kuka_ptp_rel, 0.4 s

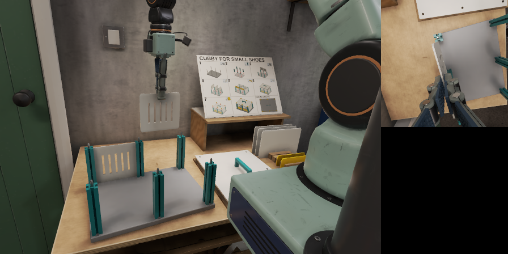R joints 0 36 27 81 -17 67 114, 563 176 309, 0 1 -100, -99 -10 0, 3. Torso joints 403. Base. Camera -166 328 453, 89 -32 -33, -32 -95 4

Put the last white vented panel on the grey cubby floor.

PTP_REL {A1 -0.04, A2 0.46, A3 -0.41, A4 1.41, A5 -0.20, A6 -1.88, A7 0.16}
GRIP(0.0)
